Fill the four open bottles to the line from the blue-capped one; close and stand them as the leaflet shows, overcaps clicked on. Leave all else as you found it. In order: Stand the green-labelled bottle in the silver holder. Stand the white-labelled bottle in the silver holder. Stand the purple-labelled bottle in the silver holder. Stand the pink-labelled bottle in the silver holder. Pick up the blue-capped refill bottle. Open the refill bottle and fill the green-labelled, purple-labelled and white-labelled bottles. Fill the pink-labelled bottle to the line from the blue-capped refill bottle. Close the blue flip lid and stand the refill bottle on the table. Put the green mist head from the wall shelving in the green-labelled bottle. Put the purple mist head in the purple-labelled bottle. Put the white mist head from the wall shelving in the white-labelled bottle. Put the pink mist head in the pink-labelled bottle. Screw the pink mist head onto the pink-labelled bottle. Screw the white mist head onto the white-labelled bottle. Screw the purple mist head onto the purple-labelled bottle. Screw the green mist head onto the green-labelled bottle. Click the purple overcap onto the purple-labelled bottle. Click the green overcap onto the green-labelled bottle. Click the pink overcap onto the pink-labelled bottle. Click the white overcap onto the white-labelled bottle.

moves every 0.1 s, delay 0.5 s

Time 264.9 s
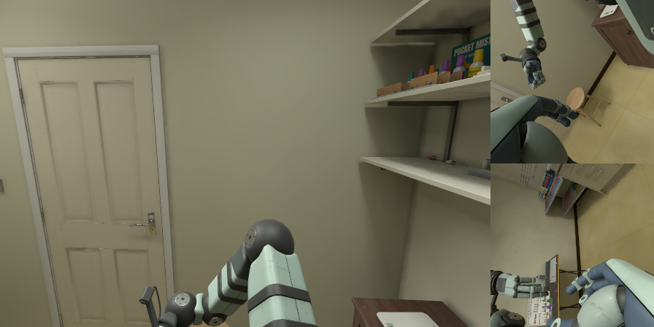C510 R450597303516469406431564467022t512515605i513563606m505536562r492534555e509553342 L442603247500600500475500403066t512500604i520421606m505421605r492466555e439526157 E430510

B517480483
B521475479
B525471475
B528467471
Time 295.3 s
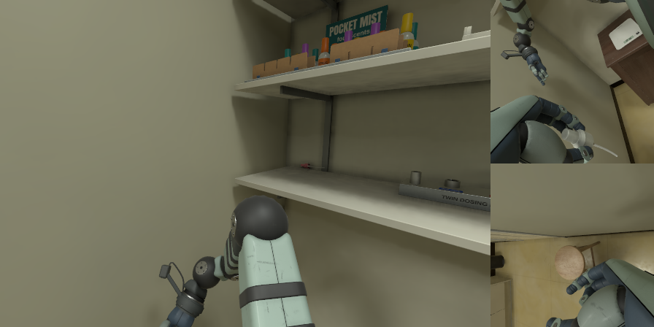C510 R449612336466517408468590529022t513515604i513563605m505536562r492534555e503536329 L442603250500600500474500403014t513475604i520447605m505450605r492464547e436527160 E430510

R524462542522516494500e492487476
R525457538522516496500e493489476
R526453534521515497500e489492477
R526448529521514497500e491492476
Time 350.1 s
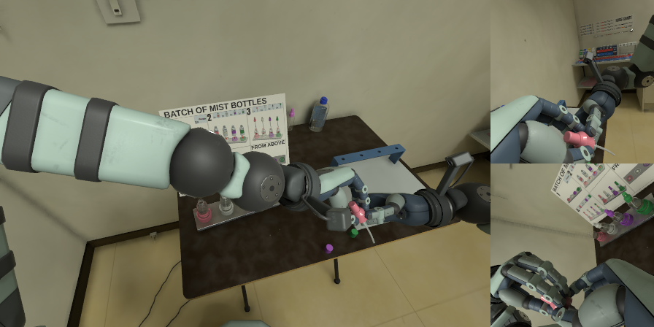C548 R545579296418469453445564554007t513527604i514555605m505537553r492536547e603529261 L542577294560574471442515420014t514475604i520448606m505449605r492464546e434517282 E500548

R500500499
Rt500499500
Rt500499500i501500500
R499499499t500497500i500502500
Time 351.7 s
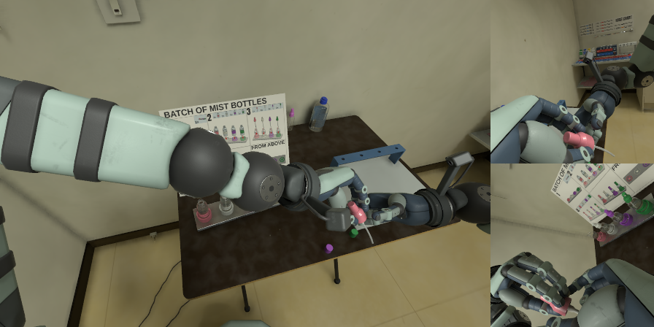C548 R545579296418469453445564554022t513516605i513563606m505537561r492534554e603529261 L542577294560574471442515420014t513476604i520449605m505449605r492464546e434517282 E500548

R508503504e511511496 L488488504
R516506509e519520492 L476481511500501501500
R518507510e518523494 L462491519503503505500e464507495
R516507509 L452506525507505509500e463512497
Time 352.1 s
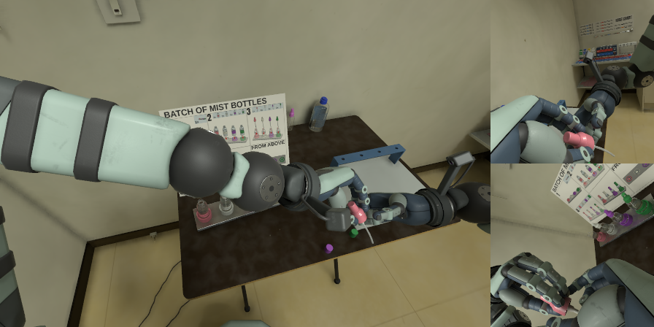C548 R546579296418469453445564554021t513516605i513563606m505537562r492534555e604530261 L542577294560574471442515420014t513476604i520449605m505449605r492464546e434517282 E500548

R509504505 L448519528508507512500
L448525529509507513500
L449527528509507513500
L450527526509507512500
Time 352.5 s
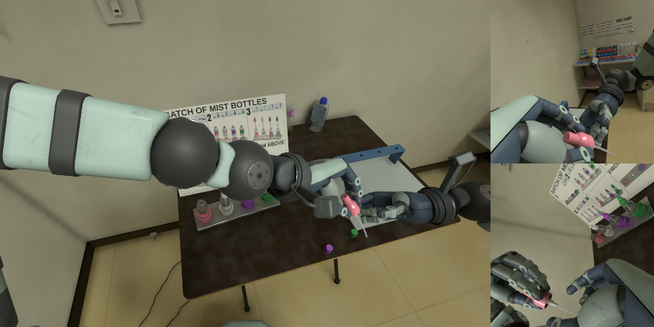C548 R551581299418469453445564554021t513516605i513563606m505537562r492534555e609536259 L535572298559575470441515421014t513476604i520449605m505449605r492464546e423518280 E500548

L450528527509507512500
R499499499 L450528528510507513500
L449528527510508513500
L449527527509508513500
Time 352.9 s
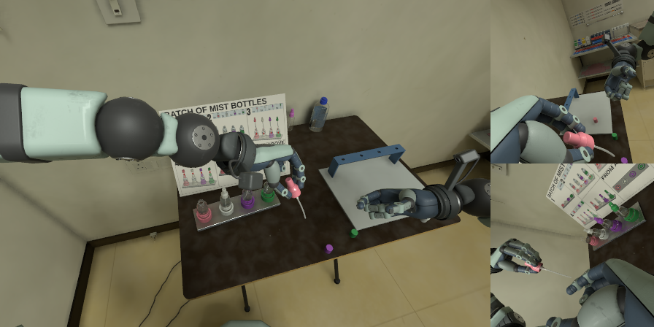C548 R554583301417469453445564554021t513516605i513563606m505537562r492534555e611539259 L513581310542587476431513428014t513476604i520449605m505449605r492464546e410523278 E500548

L450527527509507513500e492509502
L453526525509506512500t503483494m499508496
L460522521508505510500
L470516515506504508500
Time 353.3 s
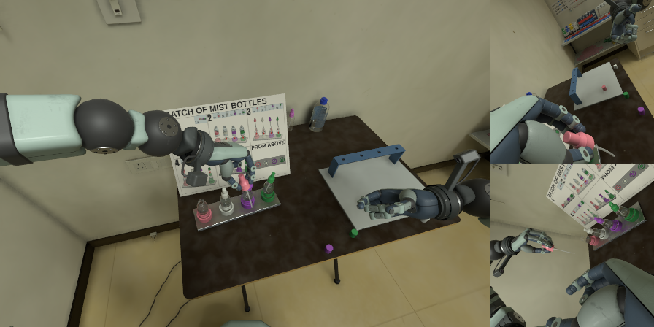C548 R555583301417469453445564554021t513516605i513563606m505537562r492534555e611539259 L491594323523596485422509438014t513476604i520449605m505449605r492464546e404527277 E500548

L485508507
L495502502
hold
hold
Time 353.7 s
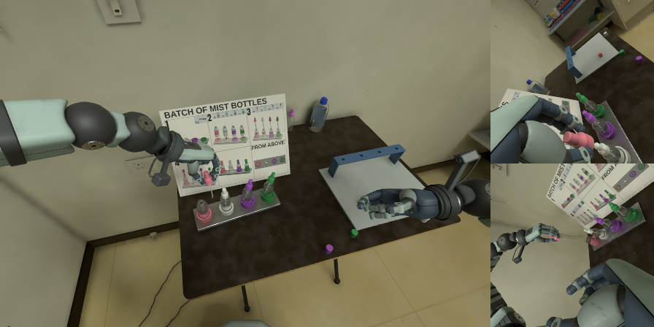C548 R555583301417469453445564554021t513516605i513563606m505537562r492534555e611539259 L472604333507600495416503446014t513476604i520449605m505449605r492464546e401530277 E500548

hold
hold
R499499500
hold
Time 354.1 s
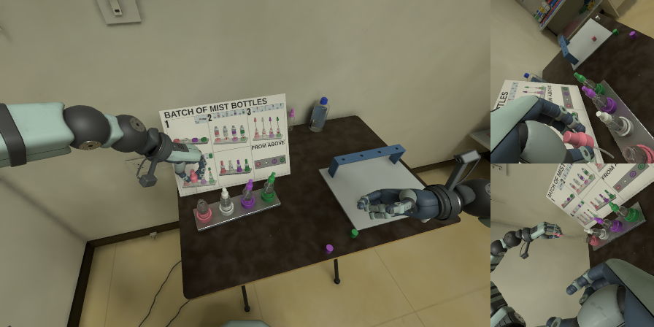C548 R555583301417469453445564554021t513516605i513563606m505537562r492534555e611539259 L464609338500600500414500449014t514475604i520449605m504449605r492464546e400531277 E500548

hold
Lt501483495i499510497m500507498
hold
hold
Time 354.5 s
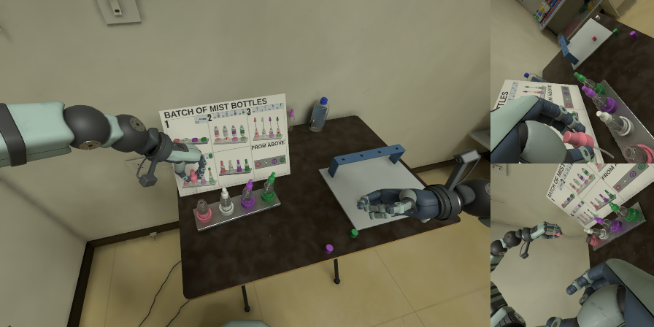C548 R555583301417469453445564554021t513516605i513563606m505537562r492534555e611539259 L464609338500600500414500449014t514475604i520449605m504449605r492464546e400531277 E500548

Lm500509496
Lt501489497i498507497m500506497
hold
hold
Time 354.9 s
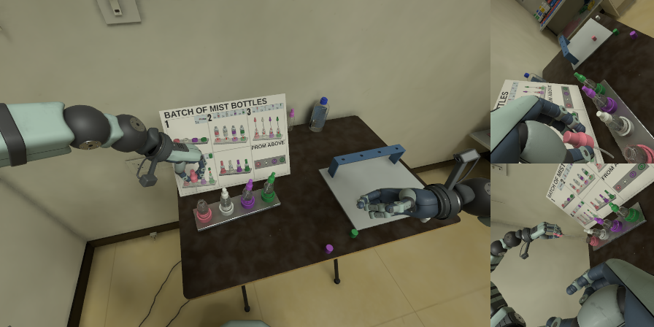C548 R554583301417469453445564554021t513516605i513563606m505537562r492534555e611539259 L464609338500600500414500449014t514475604i520449605m504449605r492464546e400531277 E500548

hold
hold
hold
hold
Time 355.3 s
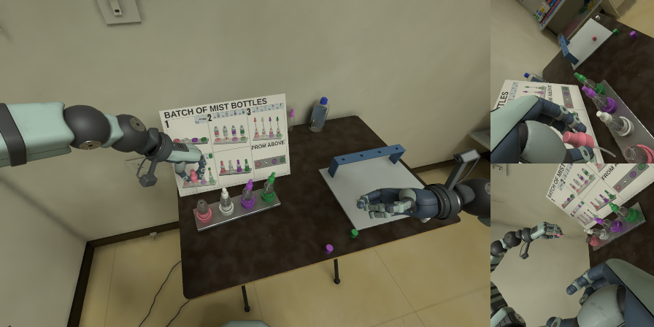C548 R554583301417469453445564554021t513516605i513563606m505537562r492534555e611539259 L464609338500600500414500449014t513475604i521449605m504448606r492464546e400531277 E500548

hold
hold
hold
hold
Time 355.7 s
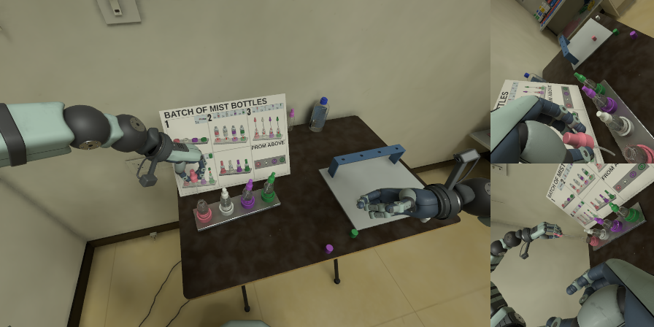C548 R554583301417469453445564554021t513516605i513563606m505537562r492534555e611539259 L464609338500600500414500449014t513476604i520449605m504449605r492464546e400531277 E500548

hold
L501509495499501499500
L503518492498501498500
L502519494
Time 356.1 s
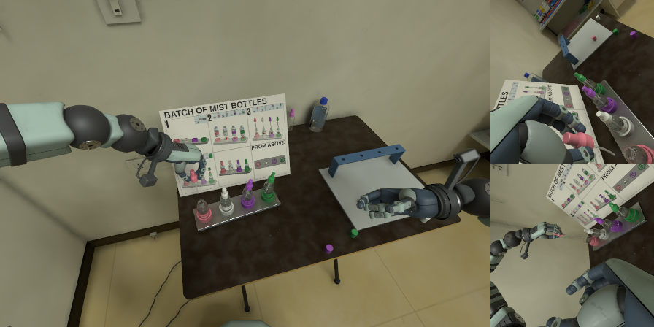C548 R554583301417469453445564554021t513516605i513563606m505537562r492534555e611539259 L464609338500600500414500449014t513476604i520449605m504449605r492464546e400531277 E500548

L500515498
L499513498
L499512499
L499516499
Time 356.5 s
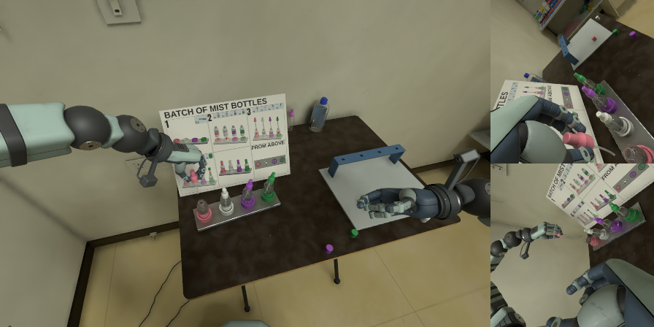C548 R554583301417469453445564554021t513516605i513563606m505537562r492534555e611539259 L464612337501600499414500450014t513476604i520449605m504449605r492464546e400533279 E500548

L499522500
L498524500
L499522500
L499517499
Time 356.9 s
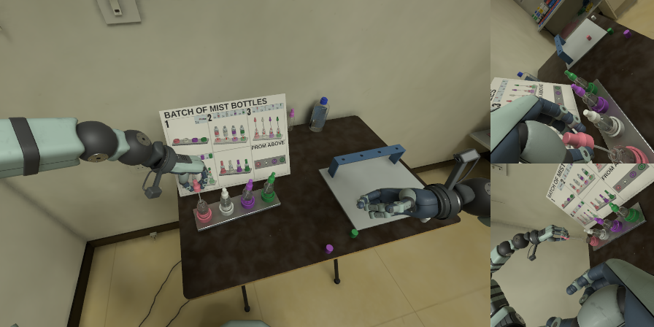C548 R554583301417469453445564554021t513516605i513563606m505537562r492534555e611539259 L465618336502600498413500450014t513476604i520449605m504449605r492464546e400536281 E500548

L499513499
L499512499
L499511499
L499507499
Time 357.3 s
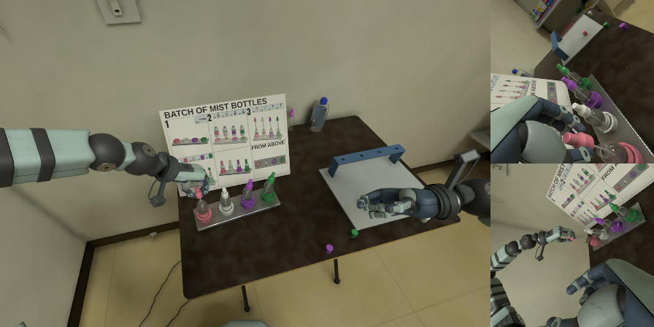C548 R554583301417469453445564554021t513516605i513563606m505537562r492534555e611539259 L465627336502600498414500450014t513476604i520449605m504449605r492464546e400539284 E500548

hold
Lt502485496i498507498
Lt502483494i498508497m501506498
Lt502482494i498509497m501507498
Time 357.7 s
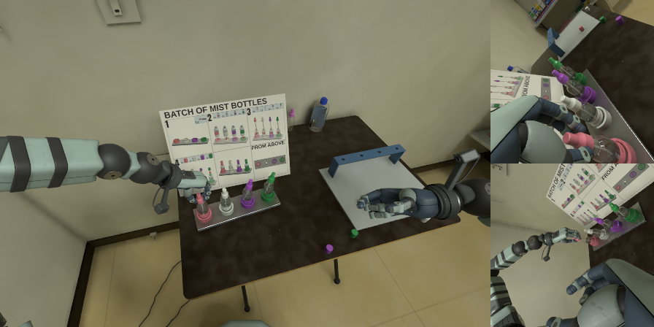C548 R554583301417469453445564554021t513516605i513563606m505537562r492534555e611539259 L464633336502600498414501450014t513476604i520449605m504449605r492464546e401543287 E500548

hold
hold
Lm499508497
hold
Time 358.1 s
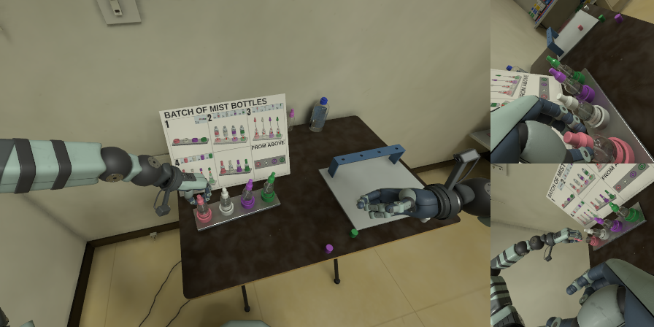C548 R554583301417469453445564554021t513516605i513563606m505537562r492534555e611539259 L464635337502600498414501450014t513476604i520449605m504449605r492464546e401543288 E500548

hold
hold
hold
hold
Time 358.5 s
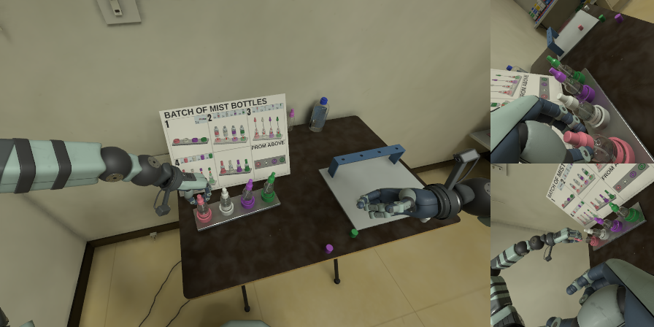C548 R554583301417469453445564554021t513516605i513563606m505537562r492534555e611539259 L464635337502600498414501450014t513476604i520449605m506449605r492464546e401543288 E500548

hold
hold
hold
hold
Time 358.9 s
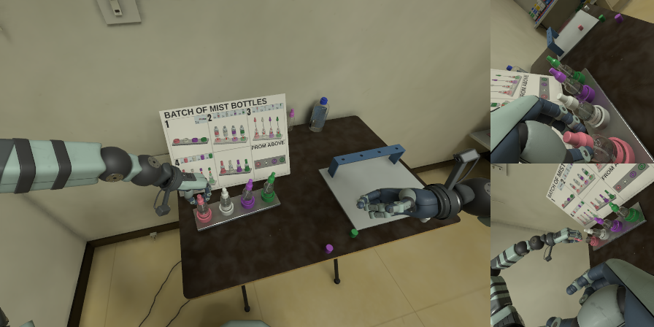C548 R554583301417469453445564554021t513516605i513563606m505537562r492534555e611539259 L464635337502600498414501450014t513476604i520449605m505449605r492464546e401543288 E500548

hold
L499501499500503500500
L499501499500510500500
L499501499500520501500
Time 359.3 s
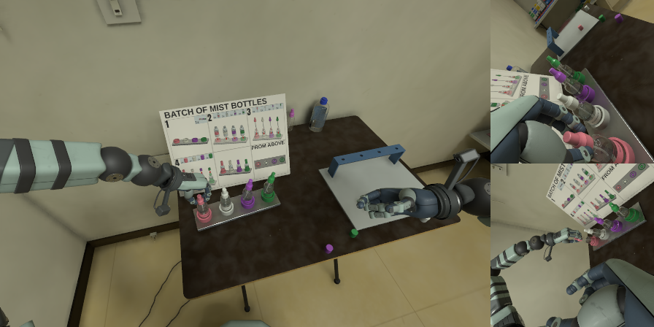C548 R554583301417469453445564554021t513516605i513563606m505537562r492534555e611539259 L464635337502600498414501450014t513476604i520449605m505449605r492464546e401543288 E500548

L499501499500529501500
L499501499499535500500
L499500499499538500500
L500500499500538500500
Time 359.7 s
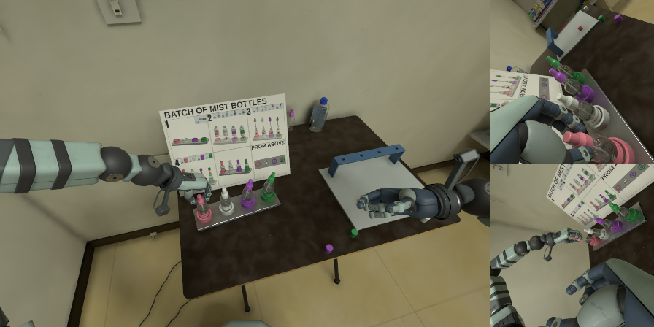C548 R554583301417469453445564554021t513516605i513563606m505537562r492534555e611539259 L464635337502600499413501451014t513476604i520449605m505449605r492464546e401544288 E500548

L500500499500537500500
L500499499500531500500
L500499499500516500500
hold
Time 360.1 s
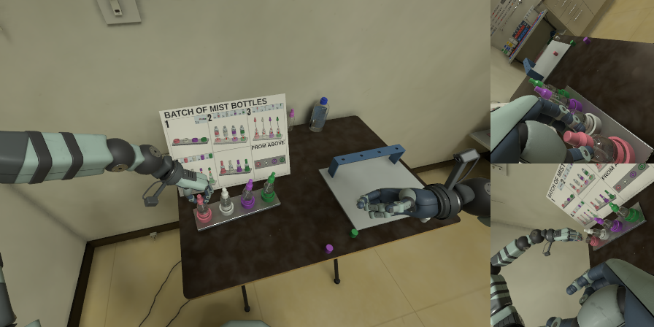C548 R554583301417469453445564554021t513516605i513563606m505537562r492534555e612539259 L464635337501600498401501488014t514475604i520449605m504449605r492464546e406544291 E500548

hold
hold
hold
hold
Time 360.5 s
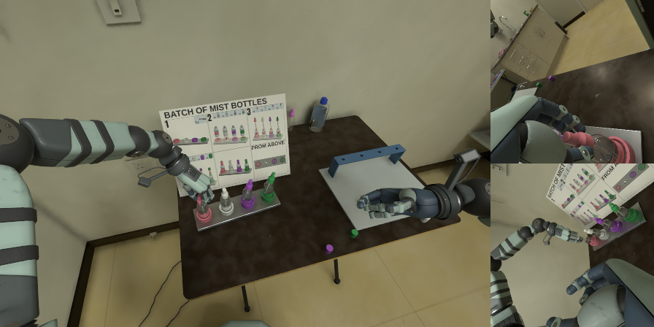C548 R554583301417469453445564554021t513516605i513563606m505537562r492534555e611539258 L464635336500600498410501543014t513475604i520449605m504449606r492464546e418545298 E500548

hold
hold
Lt500483494
hold
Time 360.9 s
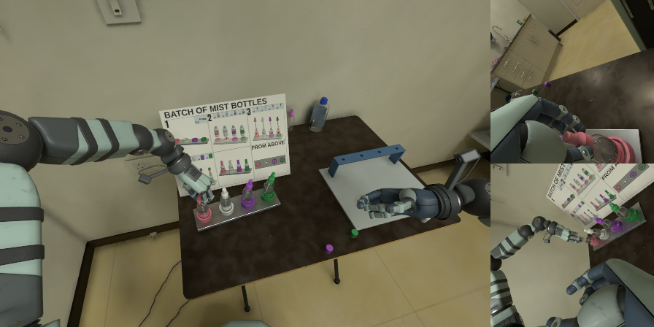C548 R554583301417469453445564554021t513516605i513563606m505537562r492534555e611539258 L464635337500600498410501543014t513475604i520449605m504449606r492464546e419545298 E500548

hold
hold
hold
hold
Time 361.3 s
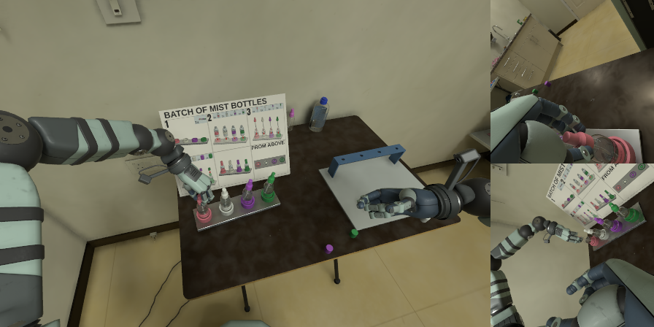C548 R554583301417469453445564554021t513516605i513563606m505537562r492534555e611539258 L464635337500600498410501543014t513475604i520449605m504449606r492464546e418545298 E500548

hold
hold
hold
hold
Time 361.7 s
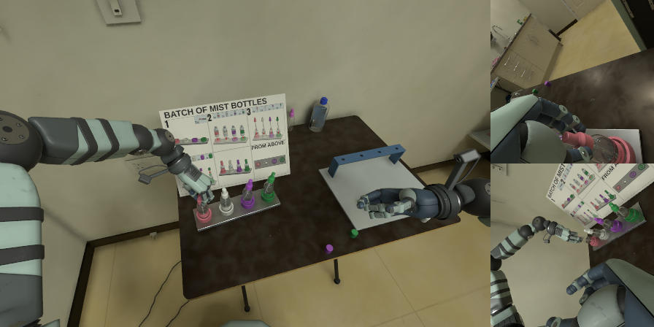C548 R554583301417469453445564554021t513516605i513563606m505537562r492534555e611539258 L464635337500600498410501543014t512475604i520449605m504448606r492464546e418545298 E500548

hold
hold
Lt503483495i498510497m500509496
hold
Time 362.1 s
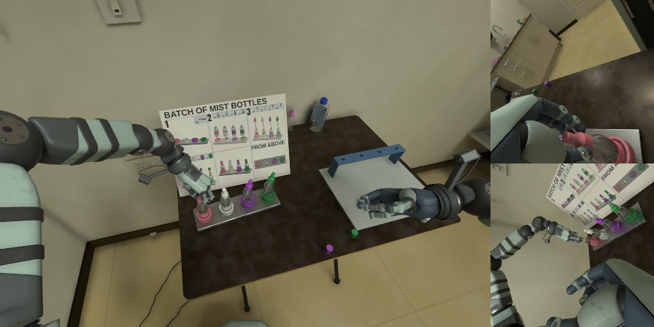C548 R554583301417469453445564554021t513516605i513563606m505537562r492534555e611539258 L464635337500600498410501543014t512475604i520449605m504448606r492464546e418545298 E500548

hold
hold
hold
hold
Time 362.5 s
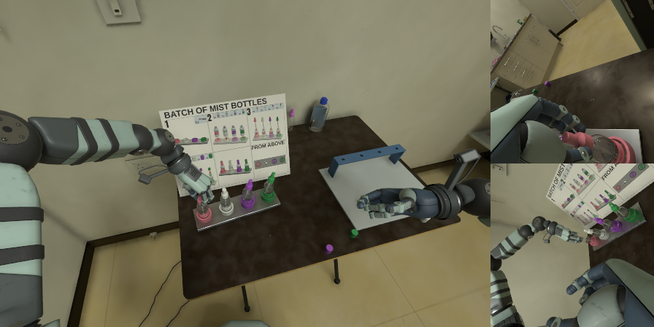C548 R554583301417469453445564554021t513516605i513563606m505537562r492534555e611539258 L464635337500600498410501543014t512475604i520449605m504448606r492464546e418545298 E500548

hold
hold
hold
hold
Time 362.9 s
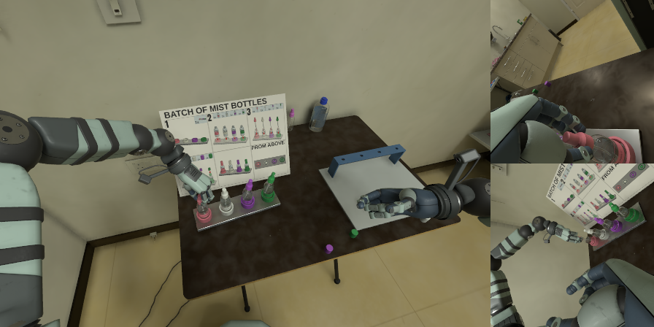C548 R554583301417469453445564554021t513516605i513563606m505537562r492534555e611539258 L464635337500600498410501543014t513475604i520449606m504449606r492464546e418545298 E500548

hold
hold
hold
hold
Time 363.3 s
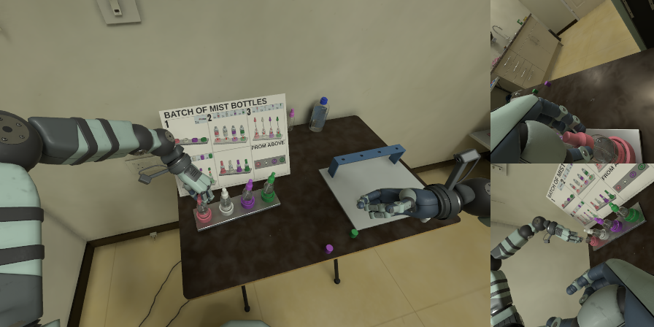C548 R554583301417469453445564554021t513516605i513563606m505537562r492534555e611539258 L464635337500600498410501543014t513475604i520449606m504449606r492464546e419545298 E500548

hold
hold
hold
hold
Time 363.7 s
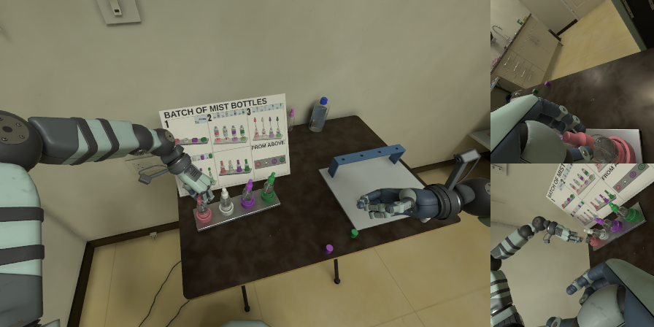C548 R554583301417469453445564554021t513516605i513563606m505537562r492534555e611539258 L464635337500600498410501543014t513475604i520449606m504449606r492464546e419545298 E500548

hold
hold
hold
hold
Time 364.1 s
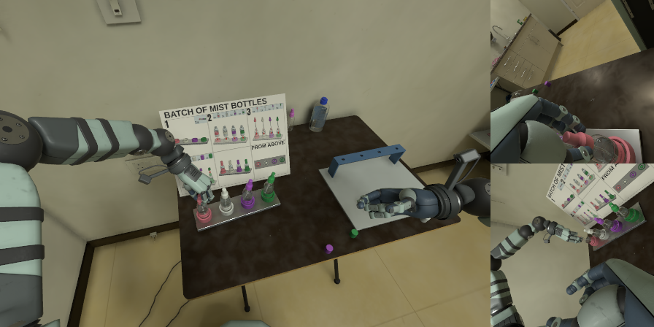C548 R554583301417469453445564554021t513516605i513563606m505537562r492534555e611539258 L464635337500600498410501543014t513475604i520449606m504449606r492464546e418545298 E500548

hold
hold
hold
hold
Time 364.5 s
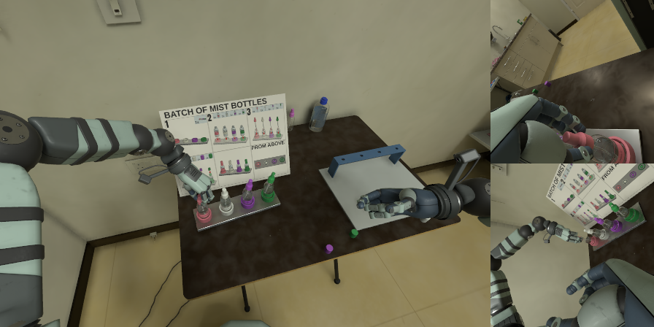C548 R554583301417469453445564554021t513516605i513563606m505537562r492534555e611539258 L464635337500600498410501543014t513475604i520449606m504449606r492464546e418545298 E500548

hold
hold
hold
hold
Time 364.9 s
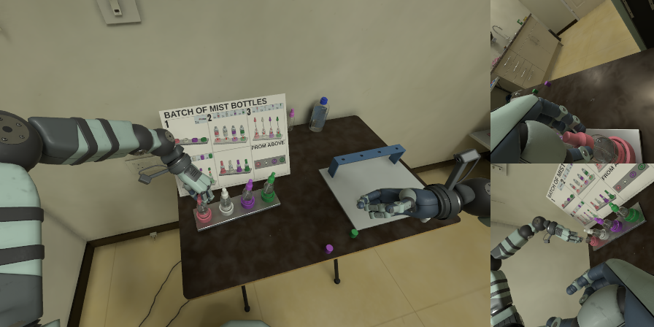C548 R554583301417469453445564554021t513516605i513563606m505537562r492534555e611539258 L464635337500600498410501543014t513475604i520449606m504449606r492464546e418545298 E500548

hold
hold
hold
Lt502486496i498509497m500507497
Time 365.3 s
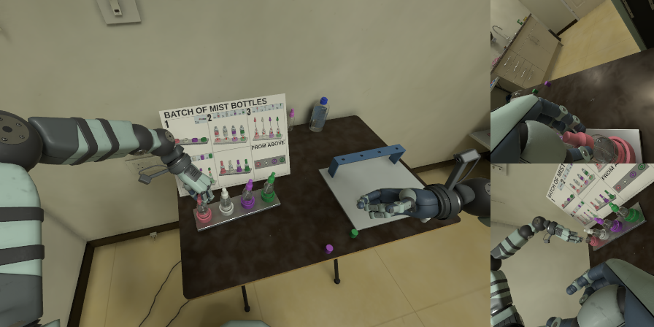C548 R554583301417469453445564554021t513516605i513563606m505537562r492534555e611539258 L464635337500600498410501543014t513475604i520449606m504449606r492464546e418545298 E500548

Lt501495499i499503499m500503499
L499499498t500501500i500499500m500499500
hold
L499499499i500499500m500499500
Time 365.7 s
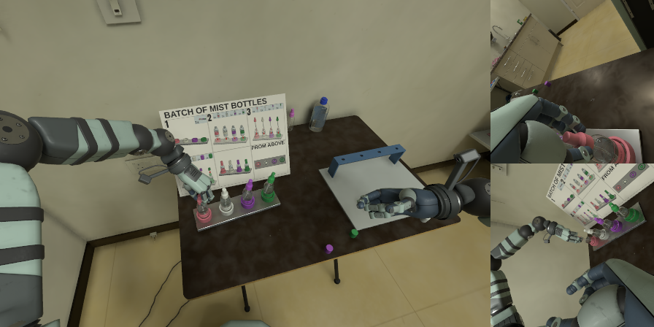C548 R554583301417469453445564554021t513516605i513563606m505537562r492534555e611539258 L464635337500600498410501543014t513475604i520449606m504449606r492464546e418545298 E500548

Lt500500499i500499500m500499500
Lt500502500i500497500m500497500
Lt500506500i500492499m500492499r500501502
Lt500509500i500490499m500490499r500501504
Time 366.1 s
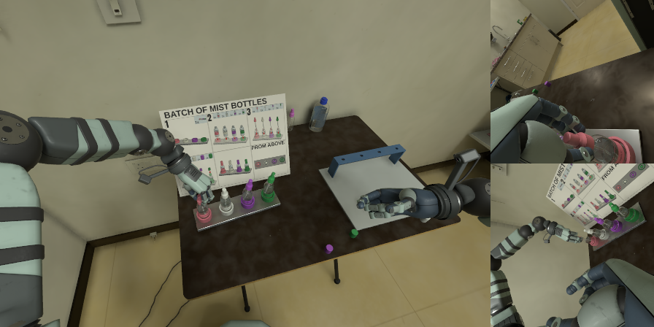C548 R554583301417469453445564554021t513516605i513563606m505537562r492534555e611539258 L464635336500600498410501543017t513477605i520448606m504447606r492464546e418544298 E500548

Lt500510500i500489500m501489500r500501504
Lt500506500i500493500m501493500r500501505
Lr500501505
hold
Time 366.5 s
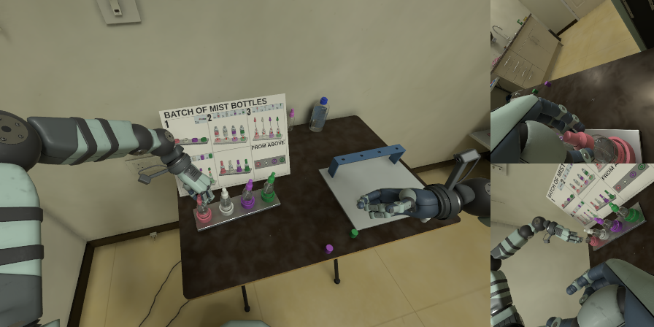C548 R554583301417469453445564554021t513516605i513563606m505537562r492534555e611539258 L464635336500600498410501543019t513478604i520446606m504446606r492464546e418544298 E500548

hold
Lr500500501
hold
L499499499
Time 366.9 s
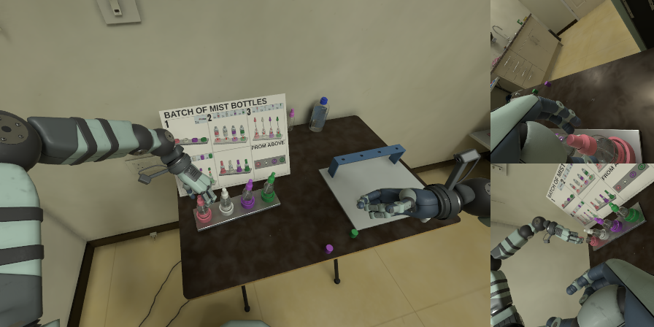C548 R554583301417469453445564554021t513516605i513563606m505537562r492534555e611539258 L464635336500600498410501543041t512488604i520434605m505434605r492466551e418545298 E500548

L499498499
hold
hold
L499497499
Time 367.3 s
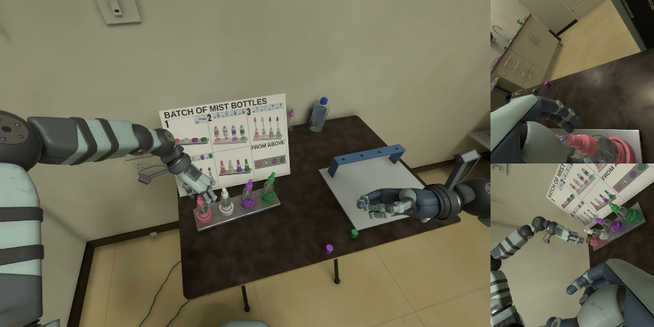C548 R554583301417469453445564554021t513516605i513563606m505537562r492534555e611539258 L464635336500600498410501543043t512488604i520433605m505433605r492466555e418545298 E500548

L499487499
L500475499
L500463499
L499455499
